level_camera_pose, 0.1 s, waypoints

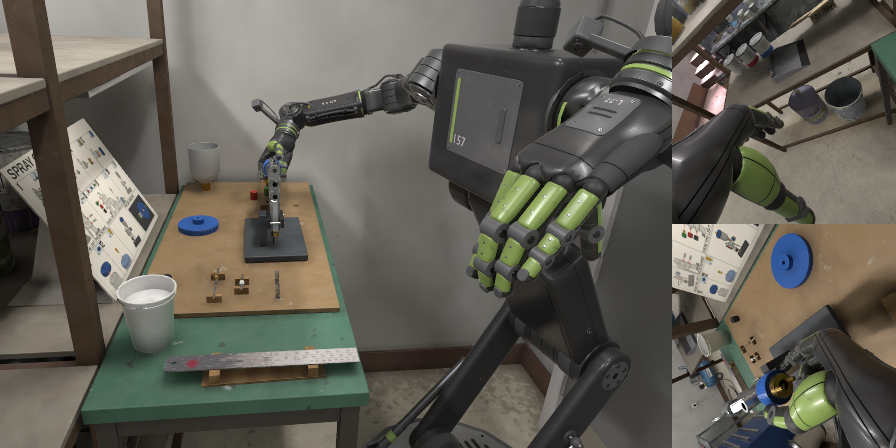R -141 357 1158, 17 -1 -99, -51 86 -9, 28, tips 15 17 125, 16 76 126, 7 44 69, -10 42 62, -22 41 56. L 177 181 365, 0 100 0, 92 0 39, 96, tips 15 12 123, 21 -106 124, 4 -106 125, -13 -107 122, -28 -104 102. Base. Camera 534, 2 40 92, 100 -4 0
R465589539517499401449586491028t500500500i500500500m500500500r500500500l500500500 L544545341500600500592500539096t500500500i500500500m500500500r500500500l500500500 B500500500

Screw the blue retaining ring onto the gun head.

R465589540517499401449586490020t480507500i518493500m500500499l501500499 B500501500
